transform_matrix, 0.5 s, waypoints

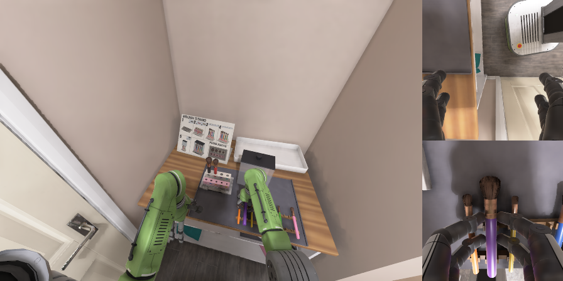R 501 -161 854, 0 0 -100, -17 -99 0, 14, tips 19 -17 147, 18 13 146, -18 12 147, -18 -18 146. L 365 131 987, 3 -5 -100, -98 20 -4, 126, tips 18 74 147, 18 -74 147, -18 -74 147, -18 74 147. Base. Camera 118 5 1606, 78 5 -62, 6 -100 0
right matrix: 0.985 -0.171 0.003 0.501 -0.172 -0.985 0.003 -0.161 0.003 -0.003 -1.000 0.854; gripper: 0.014; thumb: 0.019 -0.017 0.147; index: 0.018 0.013 0.146; middle: -0.018 0.012 0.147; ring: -0.018 -0.018 0.146
left matrix: -0.203 -0.979 0.030 0.365 -0.978 0.201 -0.049 0.131 0.042 -0.039 -0.998 0.987; gripper: 0.126; thumb: 0.018 0.074 0.147; index: 0.018 -0.074 0.147; middle: -0.018 -0.074 0.147; ring: -0.018 0.074 0.147
base: 0.000 0.000 0.000

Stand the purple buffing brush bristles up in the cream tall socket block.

right matrix: 0.986 -0.168 0.011 0.502 -0.168 -0.986 0.003 -0.160 0.010 -0.005 -1.000 0.867; gripper: 0.000; thumb: 0.019 -0.002 0.141; index: 0.018 -0.009 0.137; middle: -0.018 -0.007 0.138; ring: -0.018 0.003 0.138
left matrix: -0.203 -0.979 0.029 0.365 -0.978 0.201 -0.051 0.131 0.044 -0.039 -0.998 0.987
